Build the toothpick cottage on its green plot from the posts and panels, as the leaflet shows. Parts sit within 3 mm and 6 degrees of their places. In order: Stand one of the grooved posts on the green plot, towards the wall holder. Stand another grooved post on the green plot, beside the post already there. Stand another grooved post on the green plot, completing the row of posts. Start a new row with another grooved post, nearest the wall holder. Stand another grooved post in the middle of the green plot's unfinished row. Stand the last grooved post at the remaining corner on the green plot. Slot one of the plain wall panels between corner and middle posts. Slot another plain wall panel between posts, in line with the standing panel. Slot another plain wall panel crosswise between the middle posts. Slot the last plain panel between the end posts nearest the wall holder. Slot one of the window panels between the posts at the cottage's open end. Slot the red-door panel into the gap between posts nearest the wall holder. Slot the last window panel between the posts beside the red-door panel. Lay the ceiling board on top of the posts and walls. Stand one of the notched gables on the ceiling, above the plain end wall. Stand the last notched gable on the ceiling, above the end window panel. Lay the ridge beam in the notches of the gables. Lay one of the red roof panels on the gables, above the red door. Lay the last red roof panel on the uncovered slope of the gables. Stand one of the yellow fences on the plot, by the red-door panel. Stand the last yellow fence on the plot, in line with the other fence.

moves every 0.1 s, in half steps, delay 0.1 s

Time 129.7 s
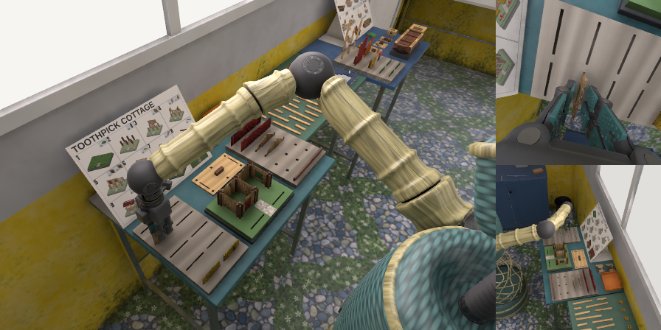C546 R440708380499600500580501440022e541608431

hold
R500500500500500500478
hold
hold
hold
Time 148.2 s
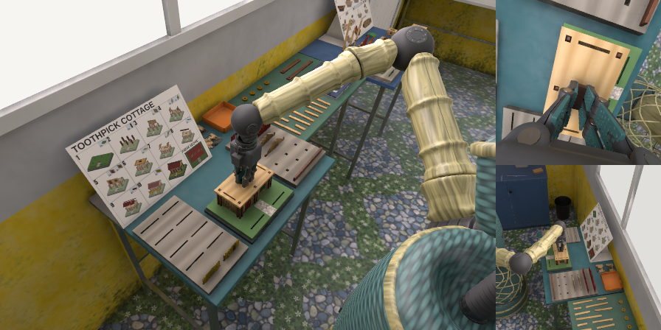C546 R501694421499600500580501440013e610602459

hold
hold
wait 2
R502484501
R504468506500500500495e514494498
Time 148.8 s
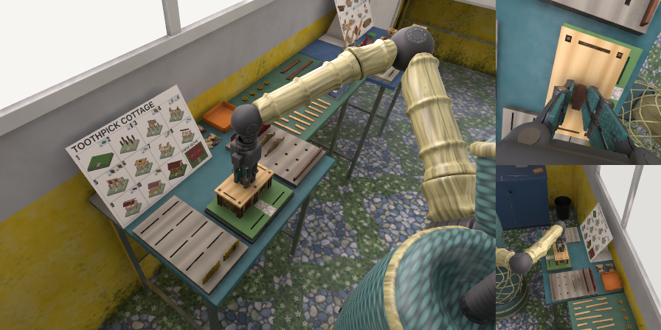C546 R501694421499600500580501440025e610602459

R515466529e532500502
R525476557e549512509
R536486580e562518510
R541494594e566524510
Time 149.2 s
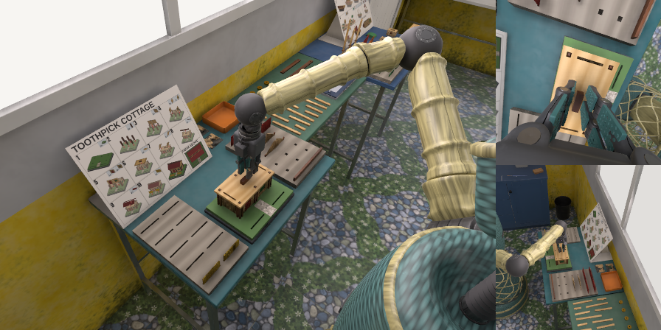C546 R504688428499600500580501440021e617602460

R544500597e566528510
R545506598e563528508
R545510598e557528506
R544514597e551530505
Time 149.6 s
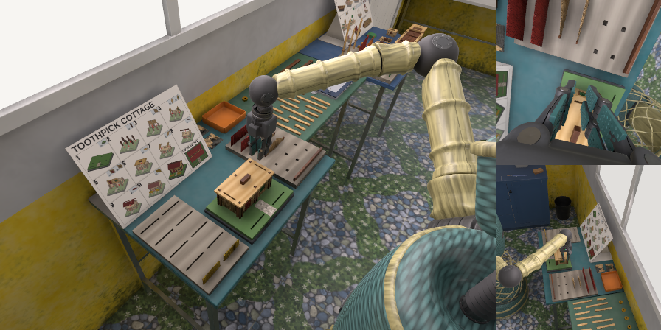C546 R514688449499600500580501440020e632608462

R544518597e547530505
R543522594e540530504
R540530586e534528503
R533534574e525526503
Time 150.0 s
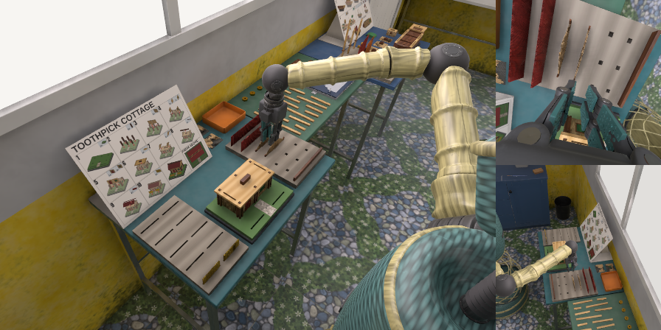C546 R524692471499600500580500440020e643615463

R520532550
R512530526
R505522512
R501514503
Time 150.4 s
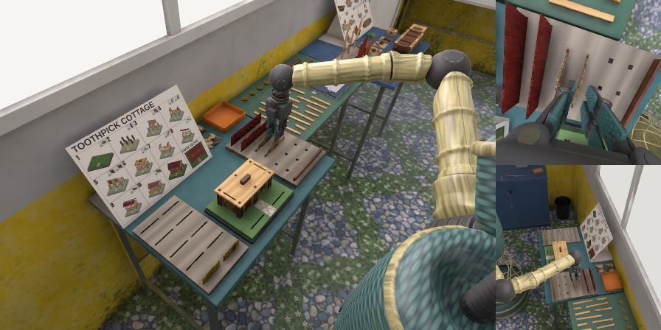C546 R529699483499600500580500440020e646620463

R499506497
R497502496
hold
hold
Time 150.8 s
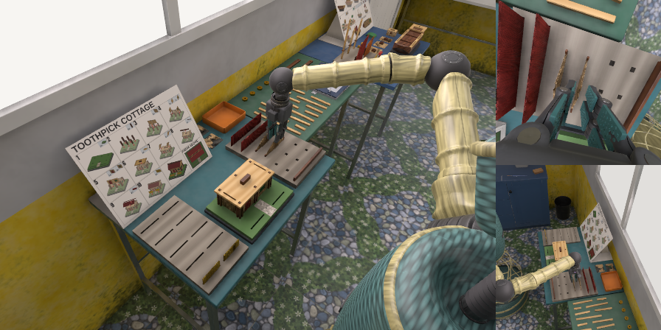C546 R529701483499600500580501440020e646620464

hold
R501506498
R501516498
R500524500
R498528499
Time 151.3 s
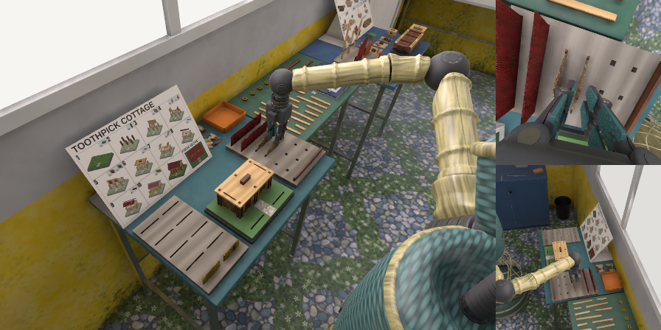C546 R529703483499600500580501440020e646621464

R499528497
R501524498
R500514500e501512503
R500506500
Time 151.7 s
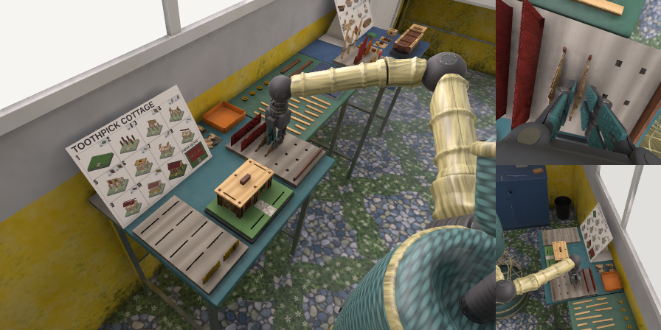C546 R529709483499600500580501440020e645622464

hold
R499500497
R499500497500500500479
hold
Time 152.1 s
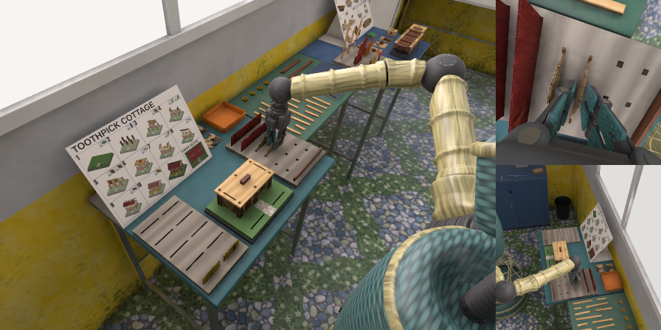C546 R529710483499600500580501440020e645623465

hold
hold
hold
hold
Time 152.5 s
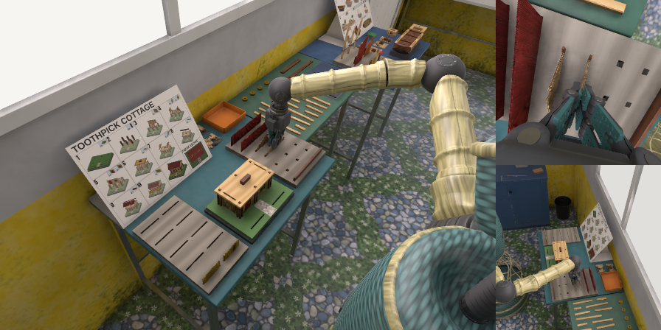C546 R529710483499600500580501440003e645623465

R498484499
R498466495
R490444480500506500500
R480432463500514500500
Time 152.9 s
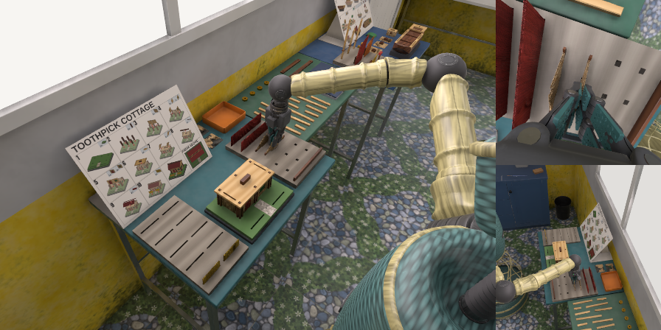C546 R529707483499600500580501440003e645622464

R469434445500522500500e483468494
R464442429500532500500e474466494
R462452423501540498500e463462493
R460460422498546499500e460460491
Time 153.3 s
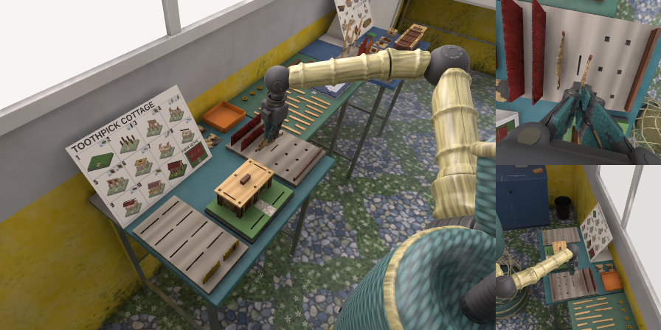C546 R523693472499600501569501428003e642615463

R458468422498550499500e458460490
R458472422500552500500e456460490
R460476422500554500500e455460487
R461478421499556502500e454458484
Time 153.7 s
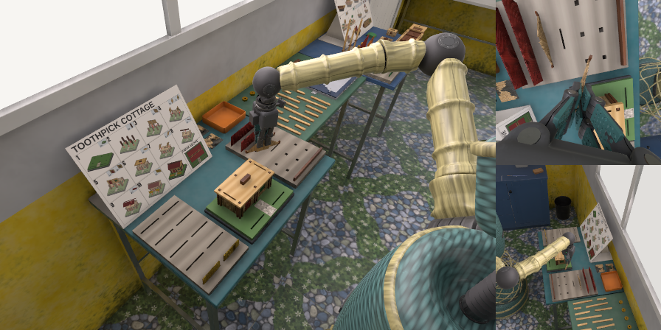C546 R516686456500600501542501409003e632605460

R460480422499556502500e451458482
R460484422497556501500e445458480
R458488422498556499500e442458478
R459488420500554500500e439458475
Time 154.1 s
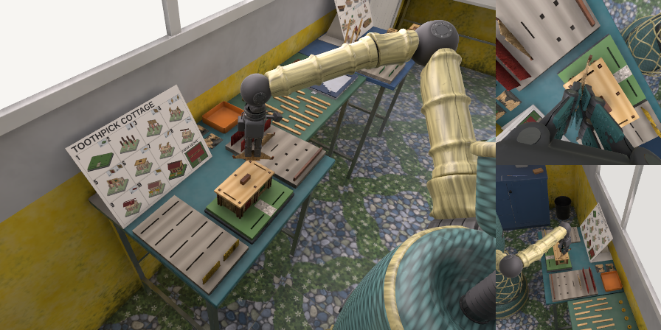C546 R506681437499600501495500400003e621596456

R458492417499552502500e438458472
R458498417499548502500e435460468
R458504422500542500500e434466467
R461510430500534500500e438474472
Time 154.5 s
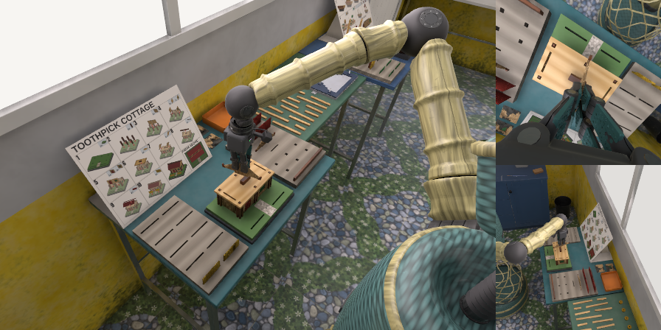C546 R496680419499600501457500410003e607586450

R474518449499522502500
R485522468499510502500
R494518486497504501500
R497512496
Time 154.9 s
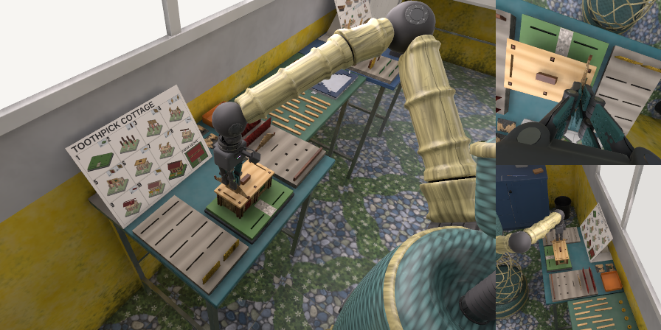C546 R490684407500600501441500419003e595582445

R500508500500500500500
hold
hold
hold
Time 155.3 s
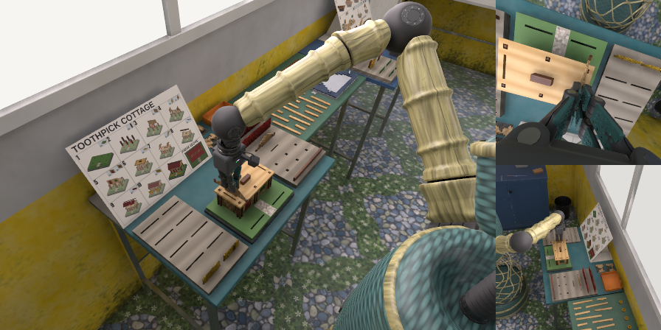C546 R490686407499600500441500420003e594582445

hold
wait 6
R497502496
R493504492
R495506493
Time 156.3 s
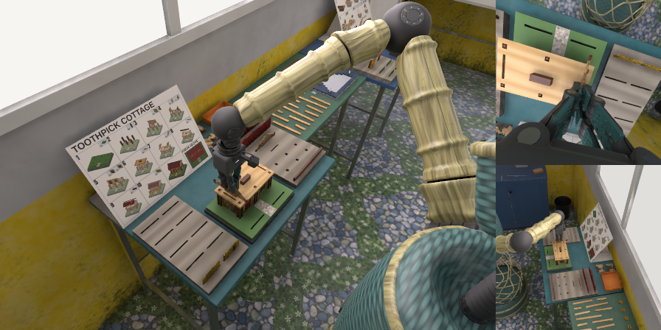C546 R489686406499600500441500420003e594582445

R497506496
R500508500
R500510500
R500510500
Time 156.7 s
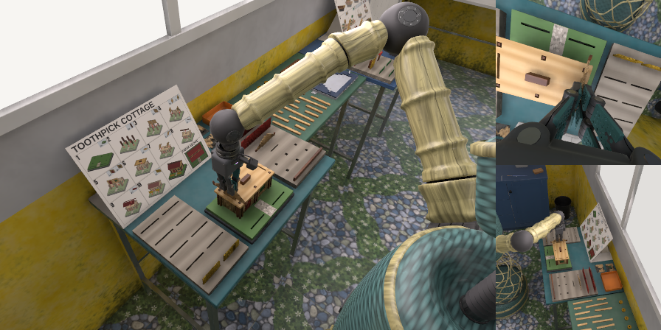C546 R489688406499600500441500420003e592583445

R500510500
R500508500
R500506500
R500504500
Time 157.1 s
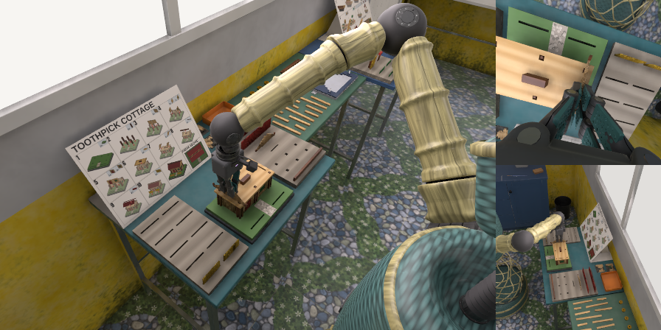C546 R489690406499600500441500420003e592583445

hold
hold
R501502498500500500511
Re500508504
hold
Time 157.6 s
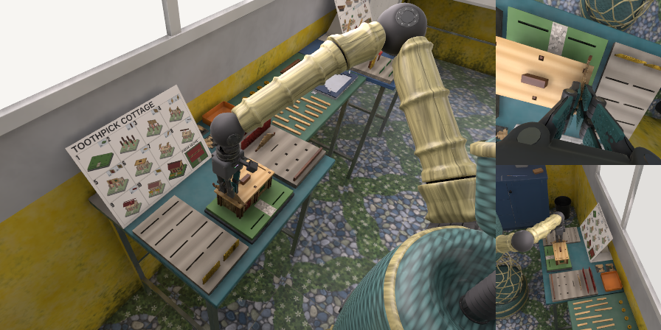C546 R489690406499600500441500420014e592583445

hold
hold
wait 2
R500478500
R501458503500500500504
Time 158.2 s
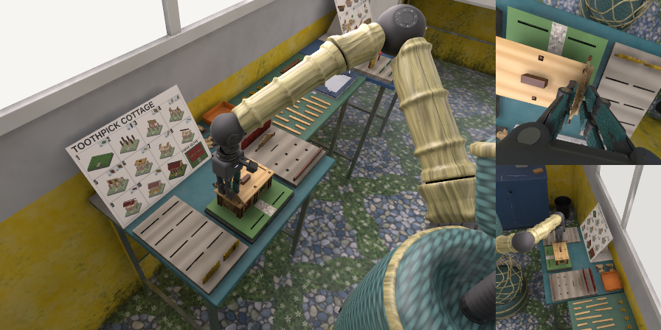C546 R489690406499600500441500420017e592584445

R505454513500496500500
R510462529500488500500e534504512
R520476559500478500500e549520526
R529488581500466500500e559532534
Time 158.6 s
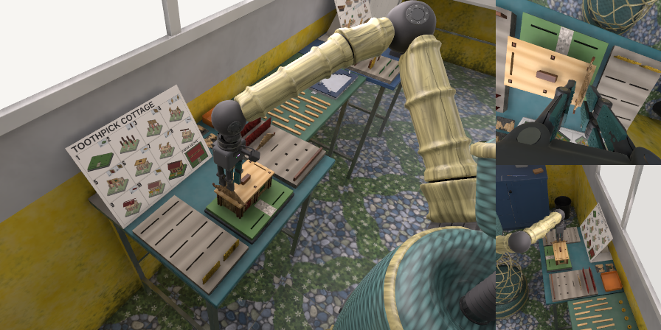C546 R490681409499600500444500417021e597582446

R534498590500456500500e561540534
R534504590501450498500e559544534
R532508589501448498500e554546531
R531512587500446500500e551544527
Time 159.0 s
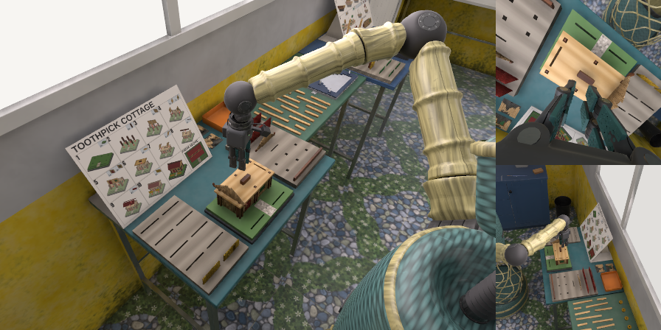C546 R497680428499600500473500404021e611591453

R531514587502444501500e548542524
R532516585503442499500e543542521
R530516584501442498500e540542519
R528518583500444500500e539540517
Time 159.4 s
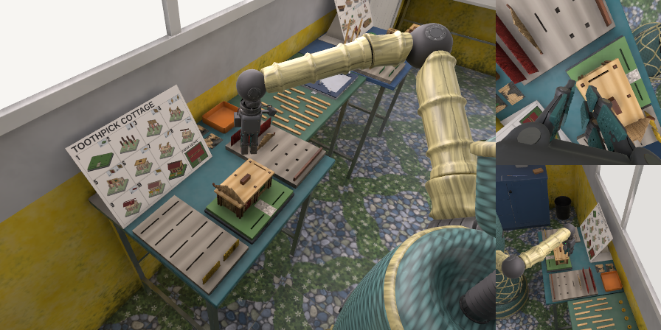C546 R504683448499600500515500401021e622601459

R530520584502446501500e538538514
R532524585502446501500e534538512
R531526587503448499500e528536511
R531530587503454499500e526534511
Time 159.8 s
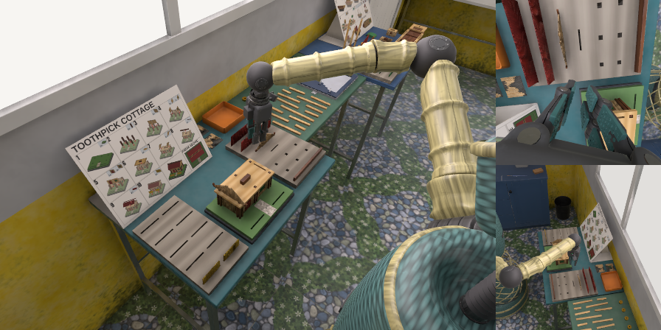C546 R511688467499600500555500416021e630610462

R529534581502462501500e524534510
R526536570502468501500e516530508
R517536551503480499500
R510532529502490501500
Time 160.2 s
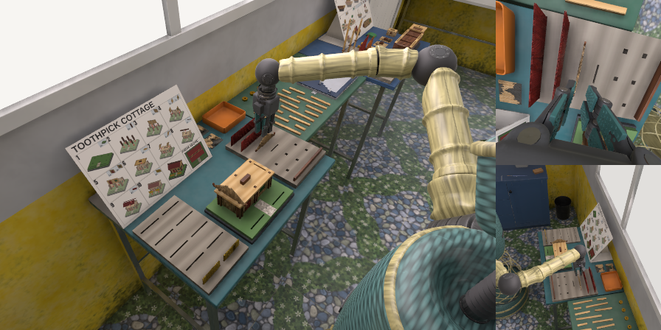C546 R518695485499600500577501437021e635617464

R504522511500496500500
R501512503
R498506499
hold
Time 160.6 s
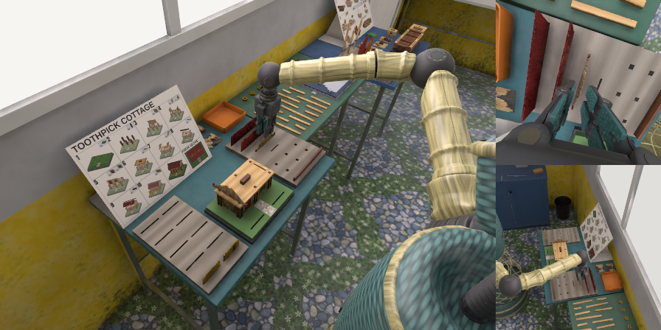C546 R519701489499600500580501441021e635620465

R501500498
hold
hold
hold
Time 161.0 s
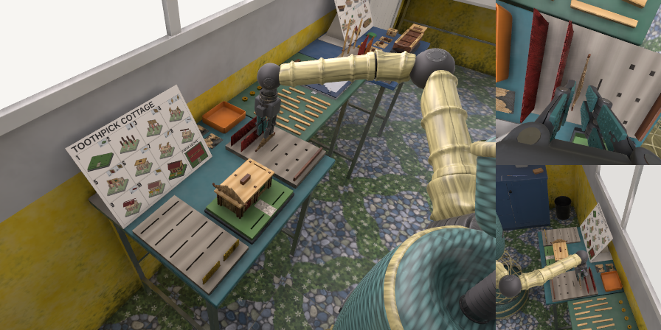C546 R520701489499600500580501440021e635620465

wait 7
R504502502
R506504505
R505508504
R502512501
R499520497
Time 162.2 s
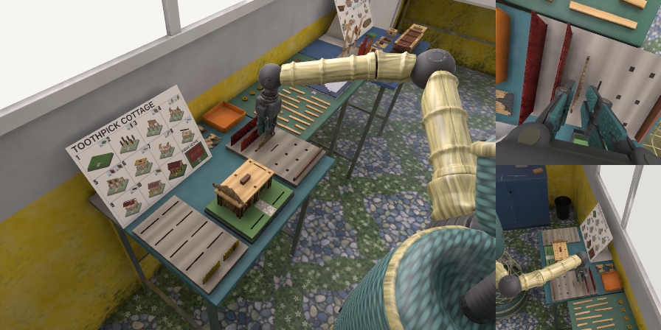C546 R521702490499600500580501440021e636620465

R499526497
R500526500e498512504
R500522500e500516504
R501516498
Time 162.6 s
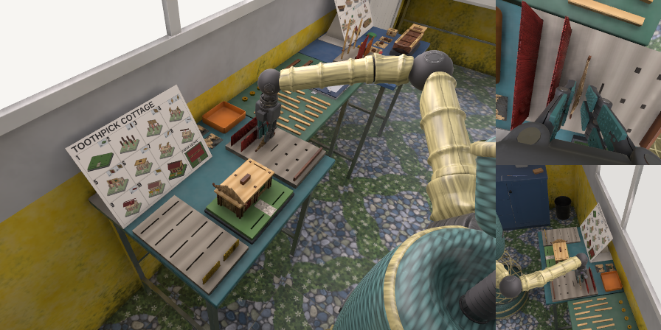C546 R520708490499600500580501440021e635622466

R499508497
hold
hold
R500500500500500500479
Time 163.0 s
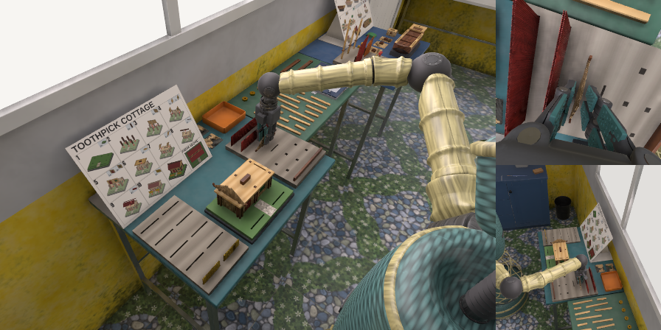C546 R520710490499600500580501440021e635623466

hold
hold
hold
hold
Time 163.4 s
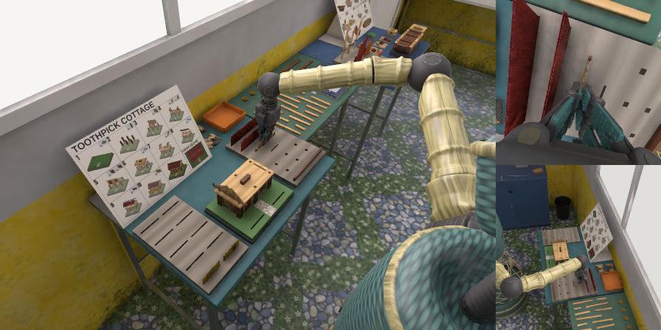C546 R521710490499600500580501440003e635623466

hold
R499482497
R498462490500504500500
R495446469500516500500
R492438447500532500500
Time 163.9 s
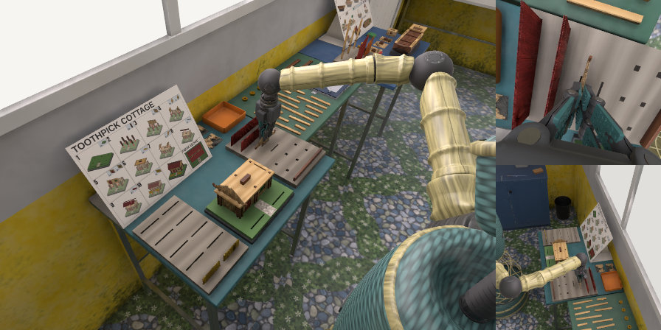C546 R520705489499600500578501438003e636622466

R491440433501548498500e503468490
R491448427500560500500e498470490
R490460426498570499500e496468489
R490464426498574499500e492466489
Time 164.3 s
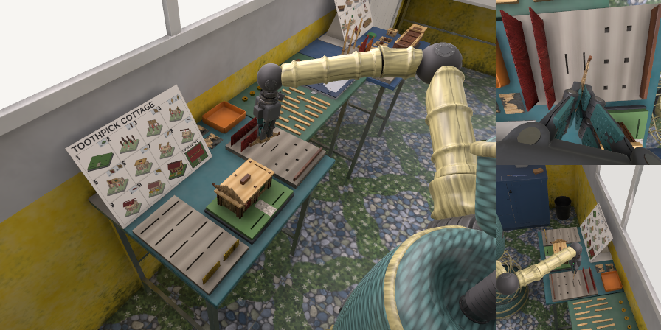C546 R519693474499600501549502413003e637615463

R489468428498576499500e490464488
R491470429500578500500e489462486
R491474427500578500500e487462485
R490476424497574501500e483462485
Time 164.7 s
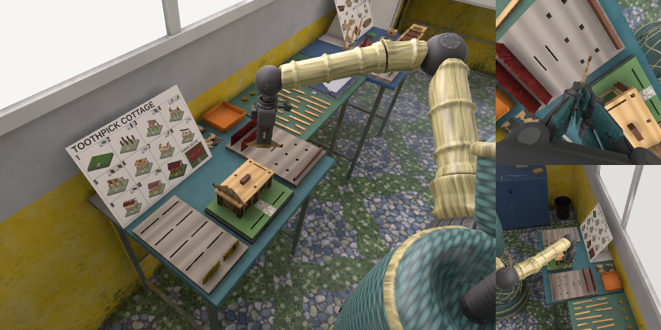C546 R516686458499600501491501400003e635606461

R489480423497566501500e483462485
R491486429500558500500e480466486
R492500443498542499500
R494510462498524499500
